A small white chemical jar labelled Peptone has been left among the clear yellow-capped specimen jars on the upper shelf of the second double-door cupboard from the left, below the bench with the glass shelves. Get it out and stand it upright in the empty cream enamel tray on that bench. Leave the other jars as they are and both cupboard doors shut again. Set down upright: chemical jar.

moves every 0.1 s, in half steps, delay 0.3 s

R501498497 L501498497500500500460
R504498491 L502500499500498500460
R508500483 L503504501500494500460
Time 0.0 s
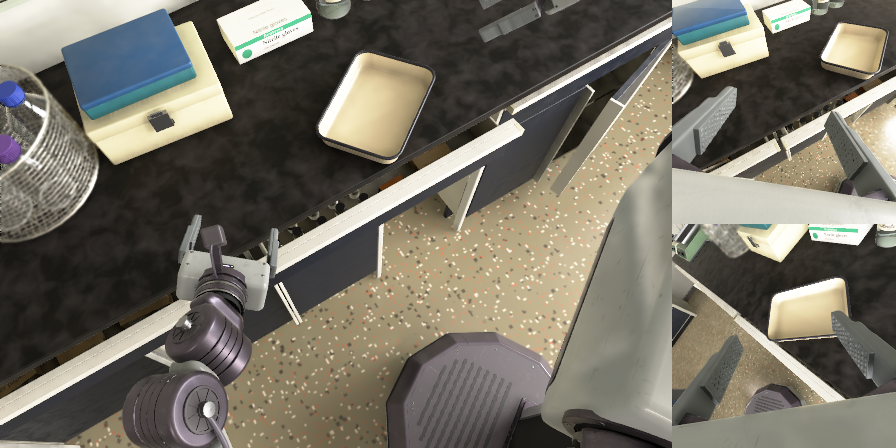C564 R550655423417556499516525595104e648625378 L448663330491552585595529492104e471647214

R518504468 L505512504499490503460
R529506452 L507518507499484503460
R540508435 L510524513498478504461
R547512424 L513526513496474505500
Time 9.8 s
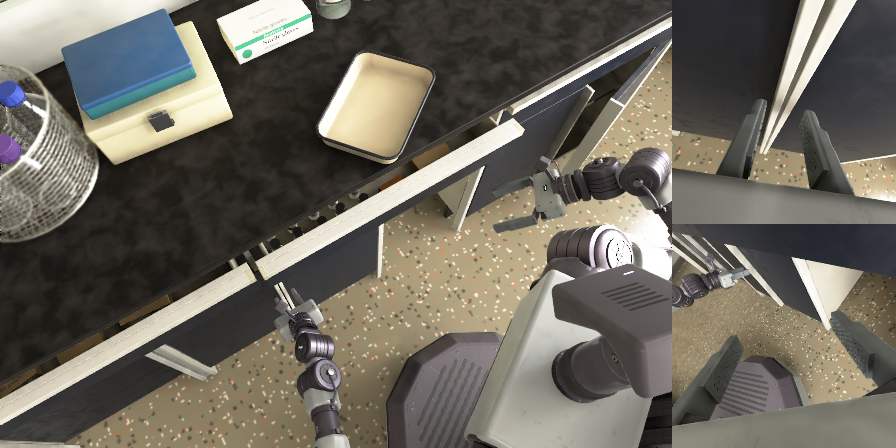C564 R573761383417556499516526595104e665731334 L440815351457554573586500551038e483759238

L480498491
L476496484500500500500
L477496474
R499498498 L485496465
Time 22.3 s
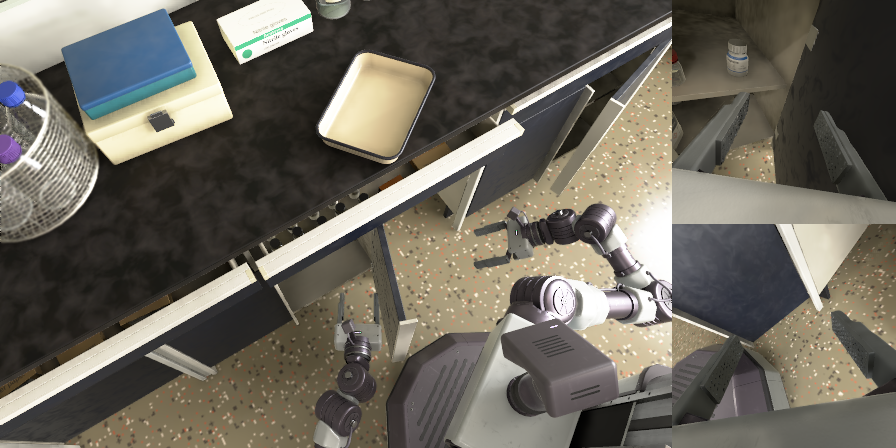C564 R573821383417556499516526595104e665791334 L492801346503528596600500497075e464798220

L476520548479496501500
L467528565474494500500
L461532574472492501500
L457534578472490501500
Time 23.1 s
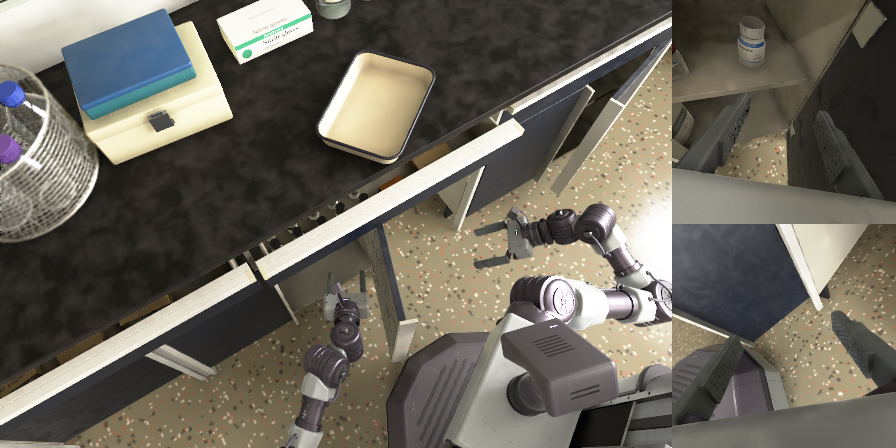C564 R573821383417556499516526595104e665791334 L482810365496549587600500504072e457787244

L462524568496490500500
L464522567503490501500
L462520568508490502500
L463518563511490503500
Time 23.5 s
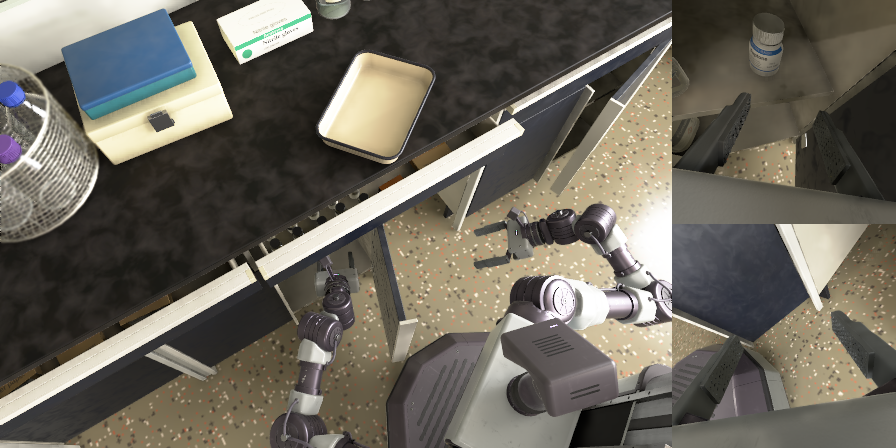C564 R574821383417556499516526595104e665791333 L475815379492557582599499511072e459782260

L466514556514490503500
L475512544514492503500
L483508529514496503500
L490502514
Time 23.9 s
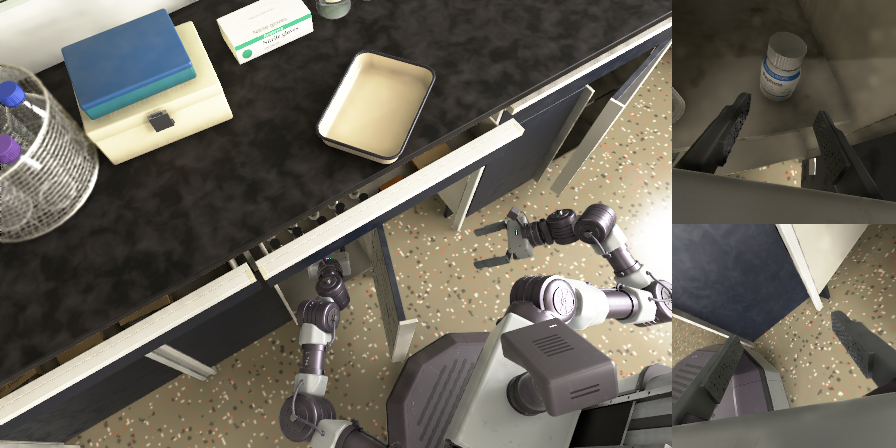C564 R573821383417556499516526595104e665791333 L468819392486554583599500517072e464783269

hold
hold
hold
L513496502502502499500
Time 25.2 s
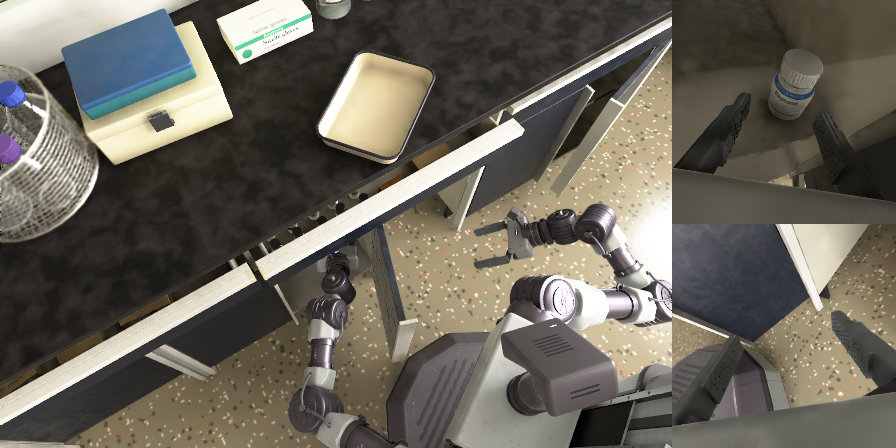C564 R573821383417556499516526595104e665791333 L476821400495545589600500506072e468787273

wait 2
L500502507
L500506519
L499510533
L500512542502502499500
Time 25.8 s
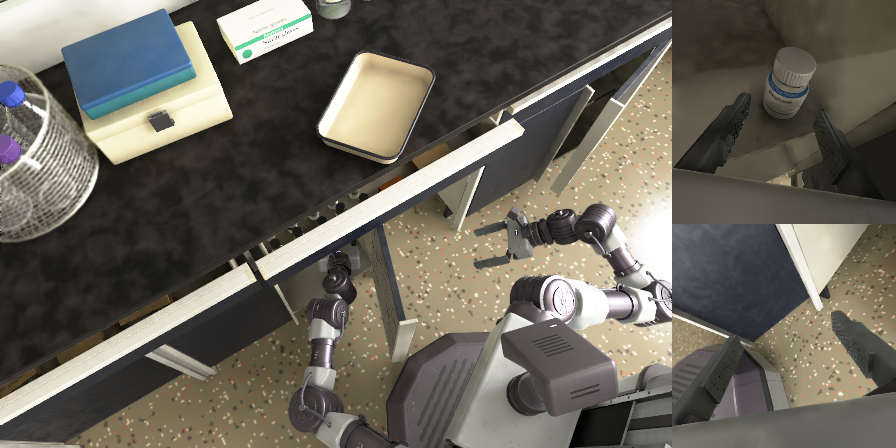C564 R573821383417556499516526595104e665791333 L477821400496545589600500505072e468787273

L500512545
L500508542
L498504539
L499504536
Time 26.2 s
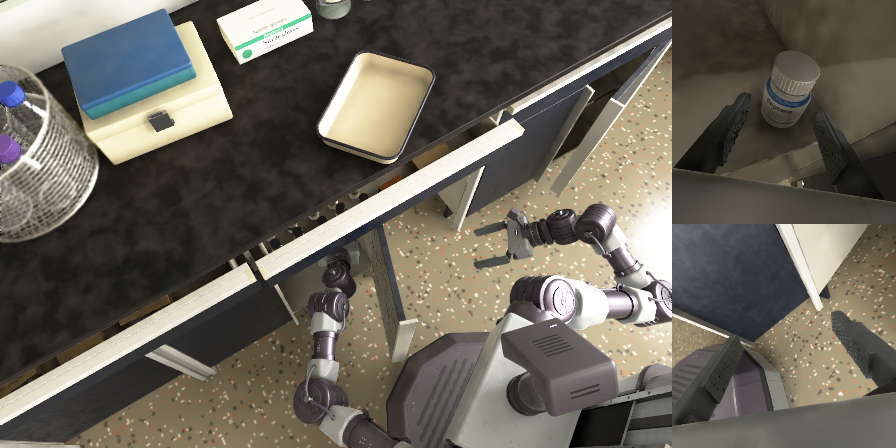C564 R573821383417556499516526595104e665791333 L477823405496545589600500504072e471787279

L500502526
L499500517
L500498507
hold
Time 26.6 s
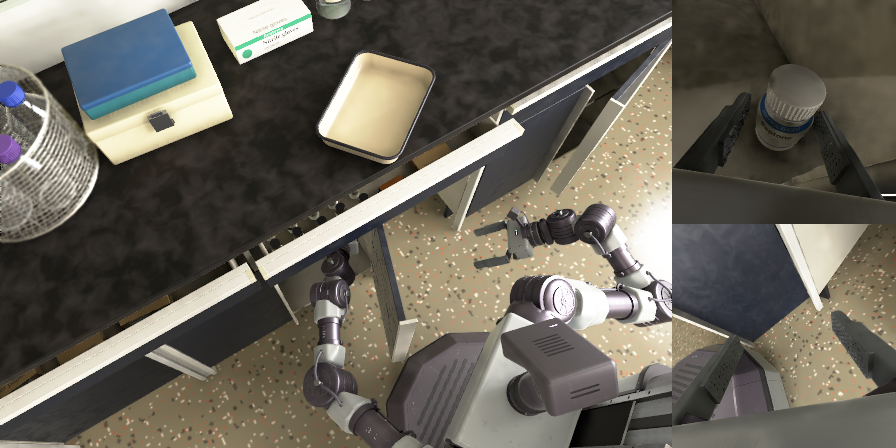C564 R573821383417556499516526595104e665791333 L477824413497545589600499504072e476785286

hold
L500498500500500500476
hold
hold
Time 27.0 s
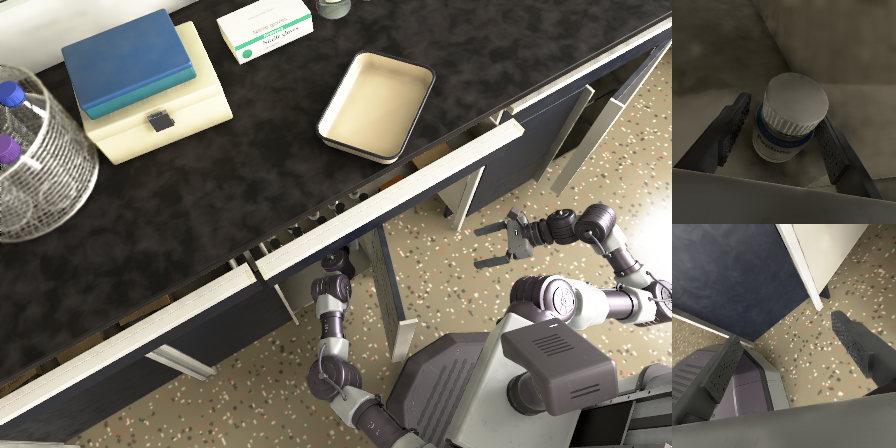C564 R573821383417556499516526595104e665791333 L477825416497545589600500504072e478784289

hold
hold
hold
hold
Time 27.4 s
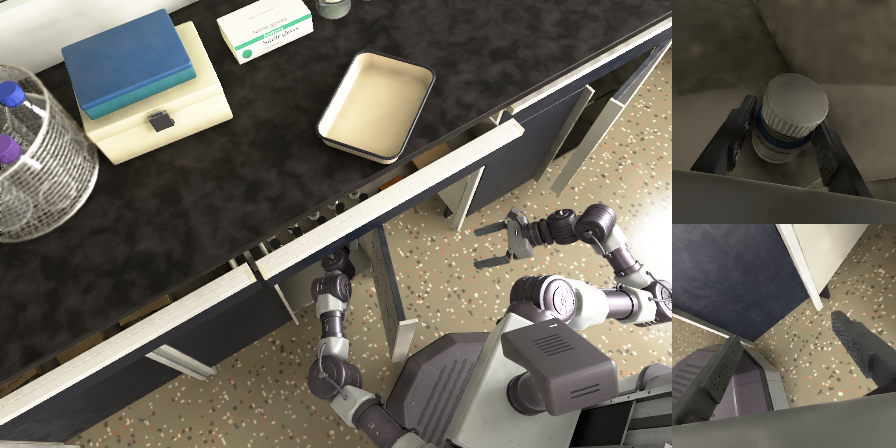C564 R574821383417556499516526595104e665791333 L477825416497545589600500504056e478784289

L501496497500500500490
hold
hold
hold
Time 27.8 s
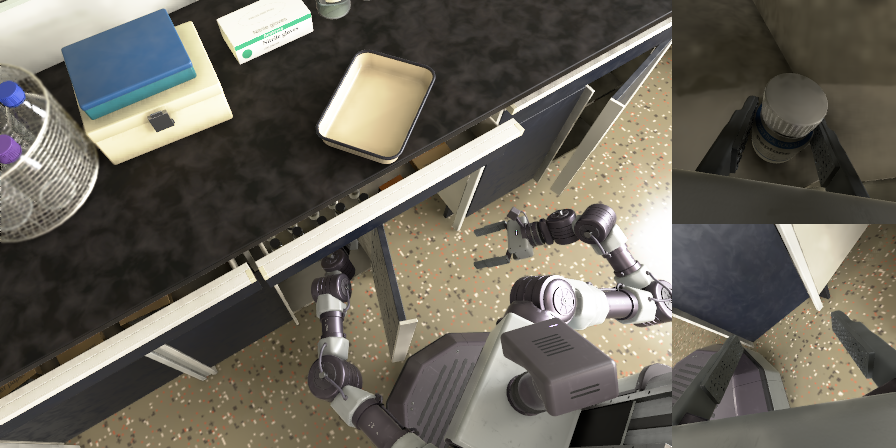C564 R573821383417556499516526595104e665791333 L477825416497545589600500504055e478784289

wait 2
L500492500
L501488497
L502482492501498502500
L503480479
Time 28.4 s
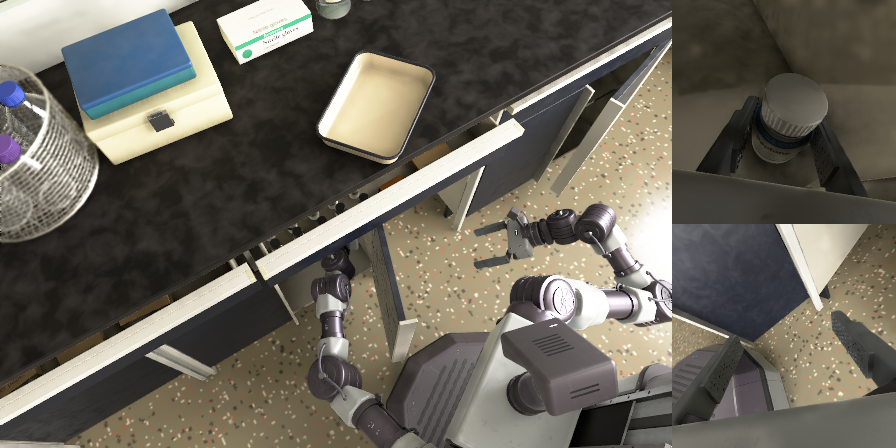C564 R573821383417556499516526595104e665791333 L477825416497545589600499504055e478784289

L507480463500496500500
L507486444500494500500
L512490432502492499500
L512494424502492499500
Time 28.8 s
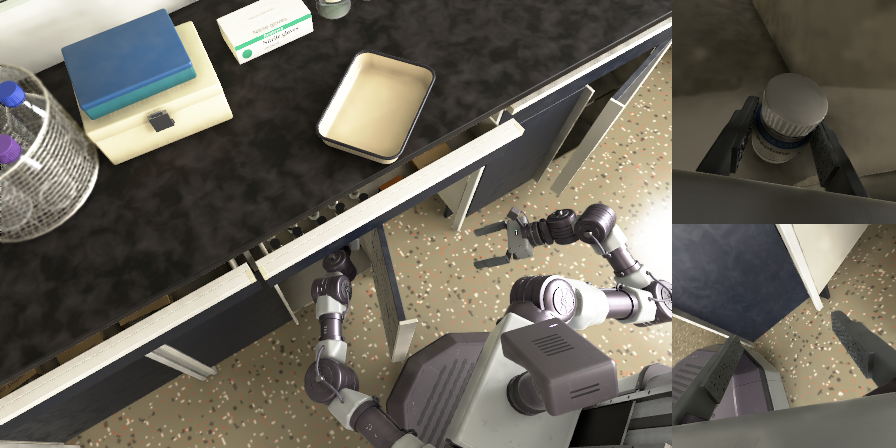C564 R573821383417556499516526595104e665791333 L477822414495545589600500505055e476784287

L514496421502494499500
L513496419500494500500
L515496418
L517496417500496500500
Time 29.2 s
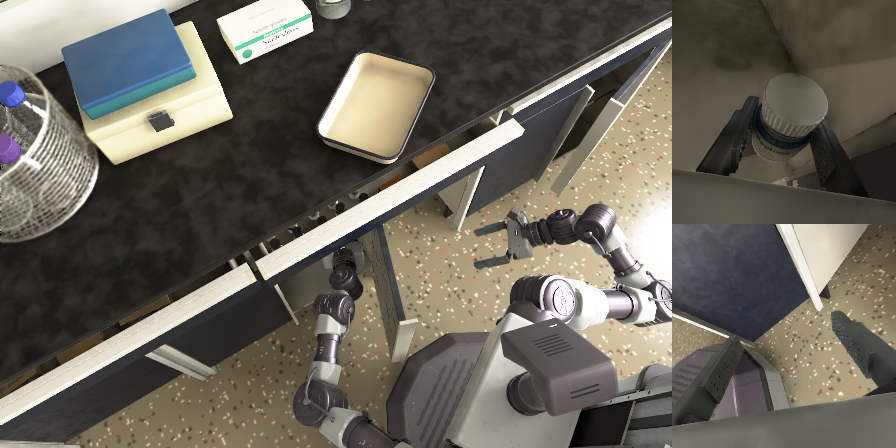C564 R573821383417556499516526595104e665791333 L479820400491545589599500510055e470788276

L517496414500496500500
L518496411
L518496411500498500500
L517498414
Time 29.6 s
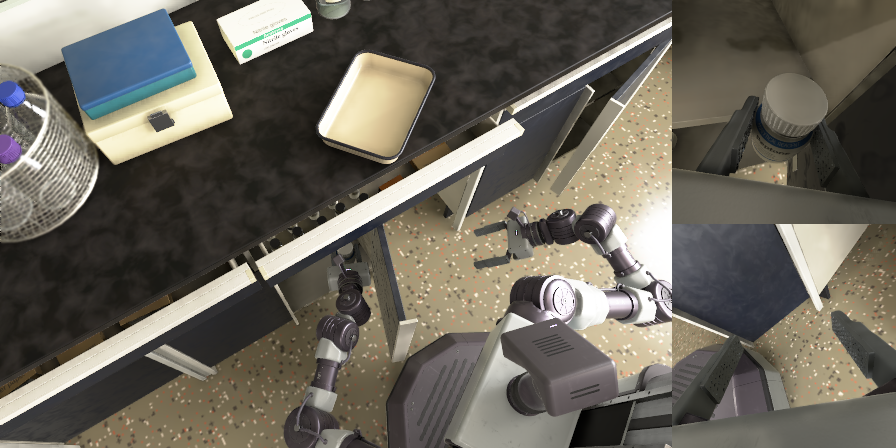C564 R573821383417556499516526595104e665791333 L482820385488545589599500513055e465791263

L518498418
L515496422
L516496427
L516498434
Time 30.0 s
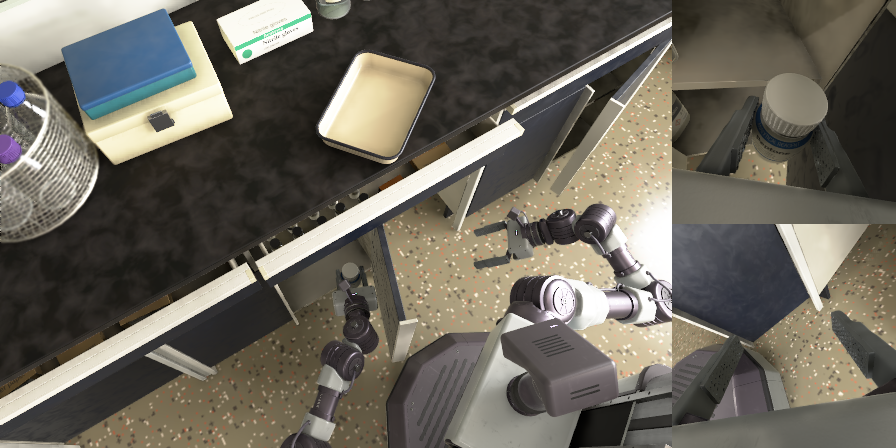C564 R573821383417556499516526595104e665791333 L485819368487545588599500515055e462794249

L512498450
L508500467
L504498483
L502498492
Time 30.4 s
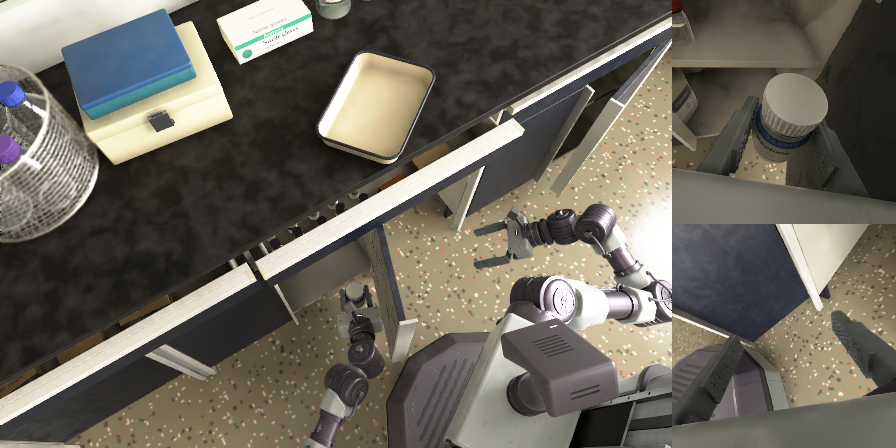C564 R573821383417556499516526595104e665791333 L488819354487545588599500515055e461795237

hold
hold
hold
R499494498 L500494500
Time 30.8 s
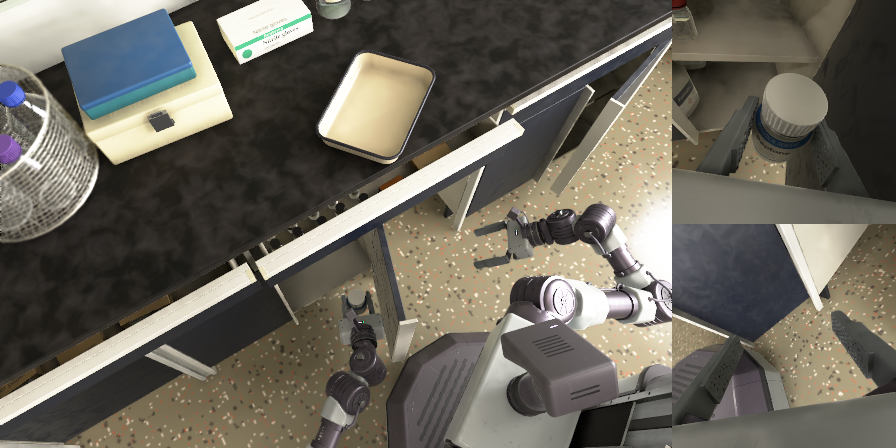C564 R573821383417556499516526595104e665791334 L489819351487545588599500515055e461796233

R499486498e500488500 L500486500e500488500
R500474500e500478500 L500474500e500476500
R502466499e499466498 L501464497e502466499
R502458499e499460498 L501458497e502460499
R501450497e500452500 L501450497e500452500
R500442500e501448502 L500442500e495444503
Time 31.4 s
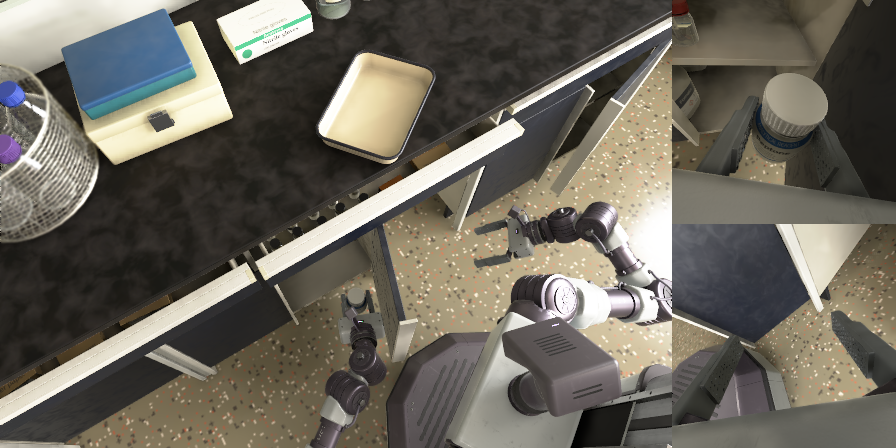C564 R573817383417556499516526595104e665789334 L489816351487545588599500515055e461794233

R500438500e502446503 L500436500e491440505
R500442500e502448503 L500442500e495444503
R501450497e500452500 L501450497e500452500
R501452497e499454498 L501452497e502454499
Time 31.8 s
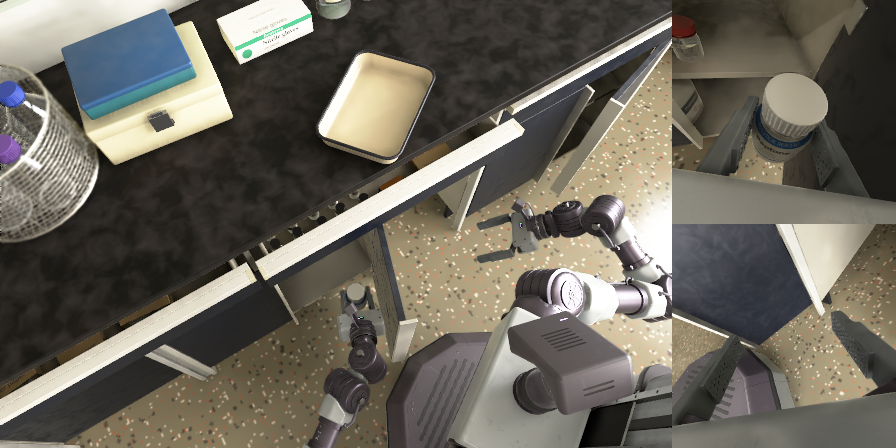C564 R573808383417556499516526595104e665780334 L489806351487545588599500515055e461785233

R501452497e500452500 L501450497e500452500
R500450500e500452500 L502448499e498450501
R500448500e501450502 L502448499e498450501
R500452500e500454500 L502450499e500454500
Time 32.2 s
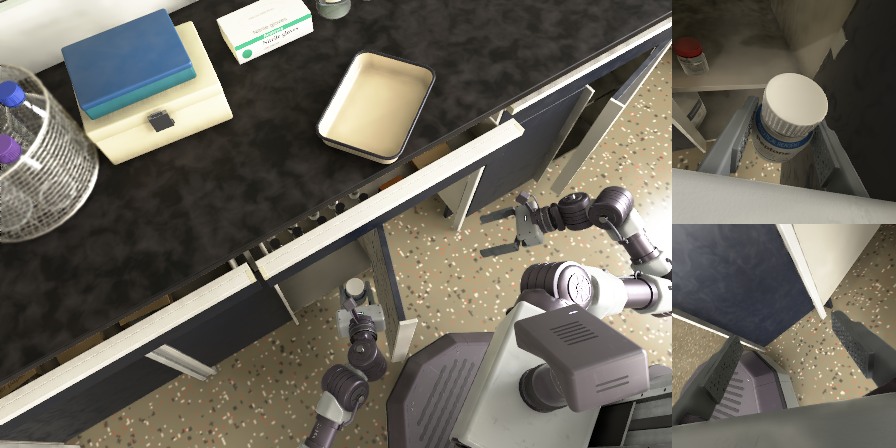C564 R573798383417556499516526595104e665770334 L489796351487545588599500515055e460775233

R501454497e500454500 L499454498e502456499
R501454497e500456500 L501452497e500454500
R502452499e500456500 L499452498e500454500
R502454499e500456500 L502452499e500454500
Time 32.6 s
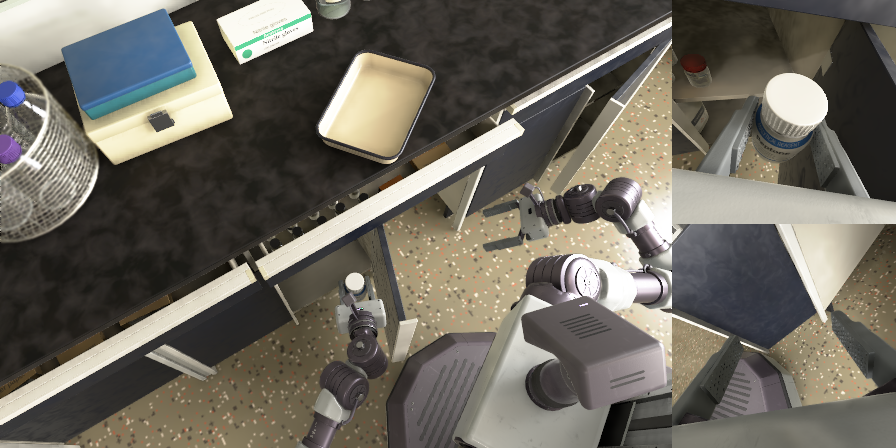C564 R573789383417556499516526595104e665761334 L489787351487545588599500515055e460765233

R500452500e500454500 L500452500e500454500
R499454498e500454500 L502454499e502456499
R501452497e500454500 L501452497e502454499
R501452497e500454500 L501452497e500454500
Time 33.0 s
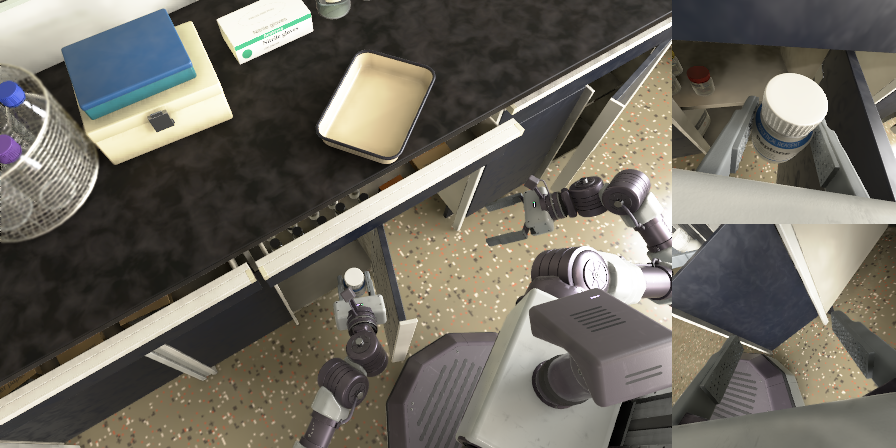C564 R574780383417556499516526595104e665752334 L489778351487545588599500515055e460756233

R502450499e500454500 L501450497e498452501
R499452498e500454500 L499452498e500454500
R501452497e500454500 L502452499e500452500
R501454497e500454500 L501452497e500454500
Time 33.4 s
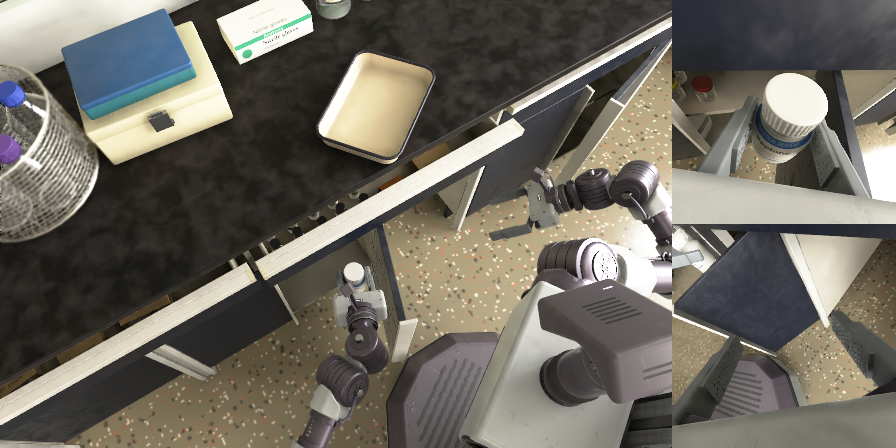C564 R573771383417556499516526595104e665743334 L489769351487545588599500515055e460748233

R502454499e500456500 L502454499e500456500
R500452500e500454500 L499452498e500454500
R499452498e498454501 L502452499e500454500
R501456497e497456499 L501454497e503456498
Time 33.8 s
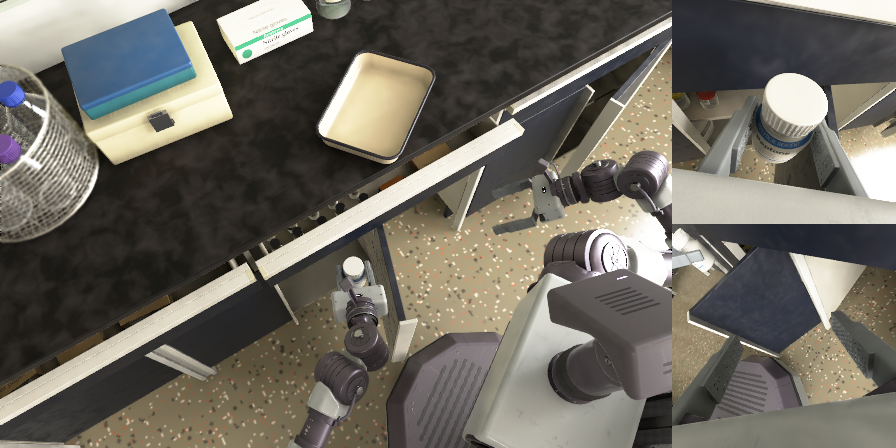C564 R573762383417556499516526595104e665734334 L489760351487545588599500515055e460738233

R501464497e496460498 L501464497e509464495
R502474499e498470497 L501474497e507476496
R500482500e500482500 L501482497e503486498
hold
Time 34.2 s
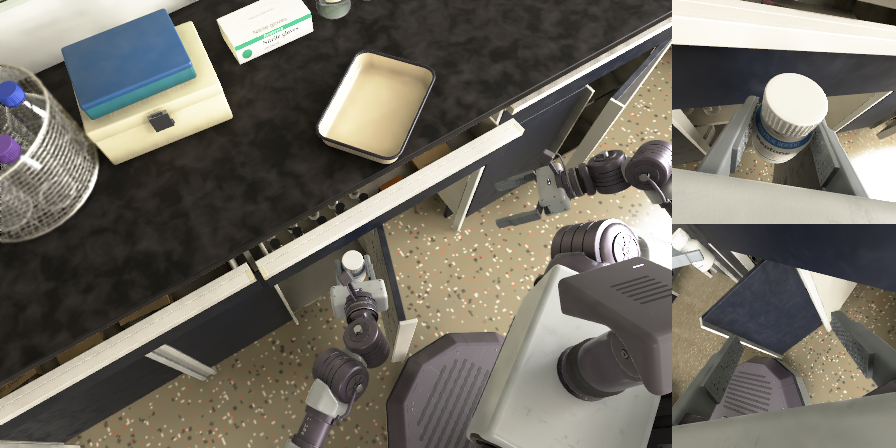C564 R573753383417556499516526595104e665725334 L489752351487545588599500515055e461730233

hold
hold
L504488500500504500500
R501498497 L511476498500508500500
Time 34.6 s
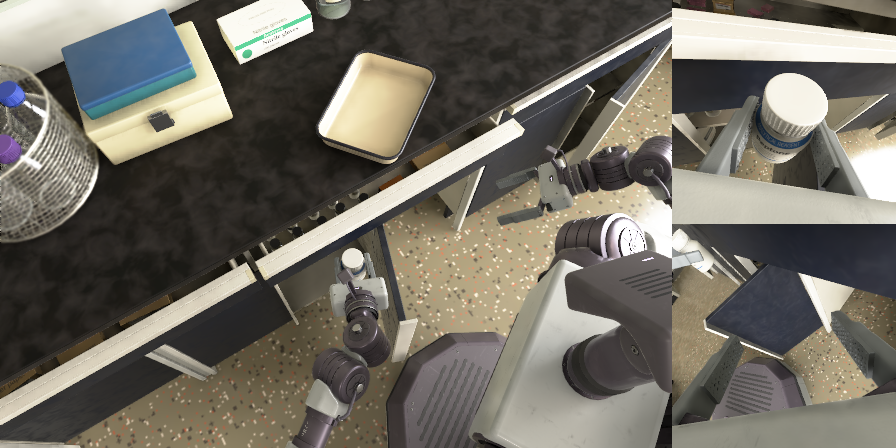C564 R573751383417556499516526595104e665721334 L489749351487545588599500515055e462726233

L521454499500514500500
L528438499500518500500
L529420505500524500500
L531412512500526500500
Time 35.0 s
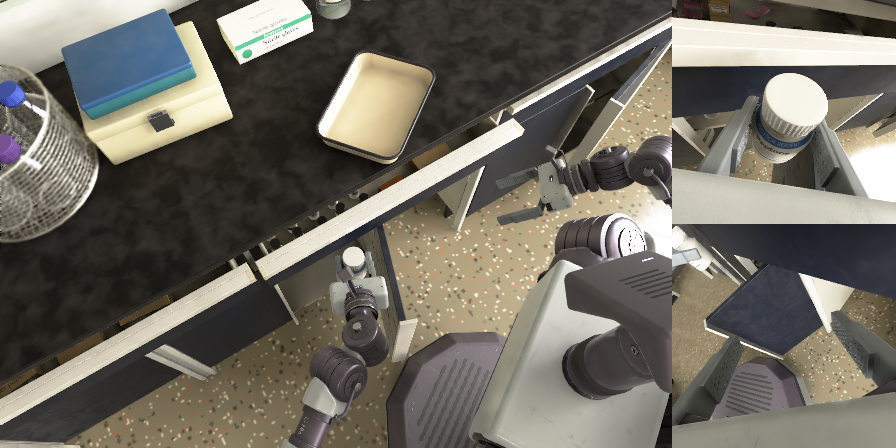C564 R573751383417556499516526595104e665721334 L490747351490545589599500512055e460724233

L527404521500528500500
L524406527500526500500
L518408536500524500500e485404544
L513410544500520500500e491412546
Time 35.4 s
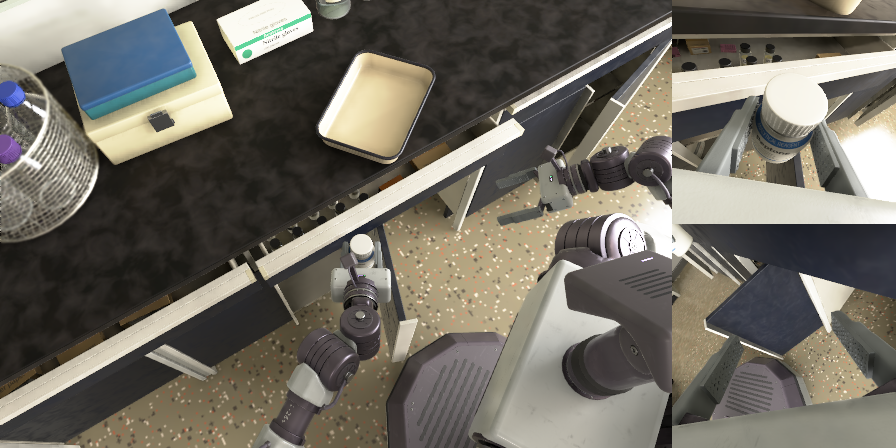C564 R573751383417556499516526595104e665721334 L496732353504545589600500496055e453709239

L509412556500520500500e496422550
L506416562500518500500
L502424572500516500500
L502428579503512501500
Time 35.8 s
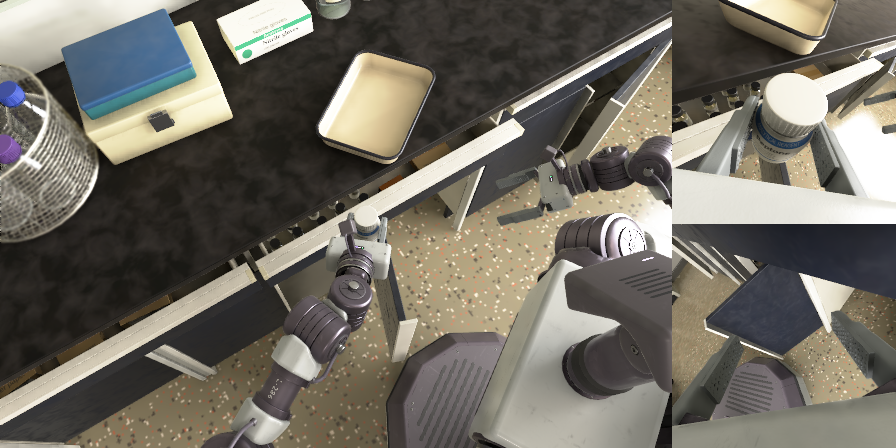C564 R573751383417556499516526595104e665721334 L499715361517545587598500481055e449691247

L498436588503510501500
L497444591503508501500
L497450598500508500500
L498458600500506500500
